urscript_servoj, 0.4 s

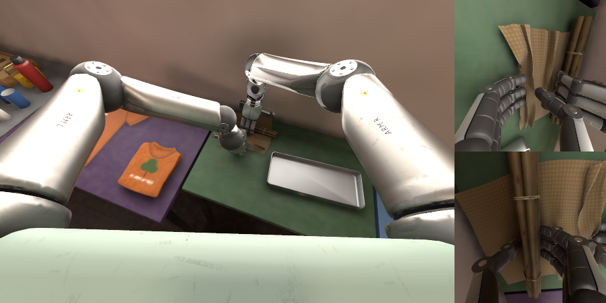R joints 87 2 -119 46 -66 18 -20, 662 -88 25, 1 1 -100, -93 37 -1, 30, tips 0 -25 145, 23 23 147, 0 23 147, -23 23 147. L joints 85 11 -115 98 -48 -37 -32, 561 -46 27, 51 -20 -84, 78 -30 54, 13, tips 0 17 145, 23 -14 146, 0 -14 146, -23 -15 146. Torso joints 747. Base. Camera 124 2 659, 53 1 -85, 3 -100 0
servoj([1.5259, 0.0403, -2.0777, 0.7985, -1.1449, 0.3071, -0.3552]) # right
rq_move(194) # right
set_thumb([0.000, -0.025, 0.145]) # right
set_index([0.023, 0.023, 0.147]) # right
set_middle([0.000, 0.023, 0.147]) # right
set_ring([-0.023, 0.023, 0.147]) # right
servoj([1.4912, 0.1932, -2.0104, 1.7049, -0.8338, -0.6471, -0.5569]) # left
rq_move(228) # left
set_thumb([0.000, 0.017, 0.145]) # left
set_index([0.023, -0.014, 0.146]) # left
set_middle([0.000, -0.014, 0.146]) # left
set_ring([-0.023, -0.015, 0.146]) # left
set_torso([0.747])
set_base([0.000, 0.000, 0.0000])

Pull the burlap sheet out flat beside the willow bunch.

servoj([1.5229, 0.0368, -2.0804, 0.7904, -1.1435, 0.3103, -0.3581]) # right
rq_move(224) # right
set_thumb([0.000, -0.004, 0.138]) # right
set_index([0.023, 0.012, 0.144]) # right
set_middle([0.000, 0.012, 0.144]) # right
set_ring([-0.023, 0.012, 0.144]) # right
servoj([1.5037, 0.2258, -2.0387, 1.7888, -0.7513, -0.7903, -0.5754]) # left
rq_move(223) # left
set_index([0.023, -0.016, 0.147]) # left
set_middle([0.000, -0.016, 0.146]) # left
set_ring([-0.023, -0.016, 0.147]) # left
set_base([0.000, 0.000, -0.0002])
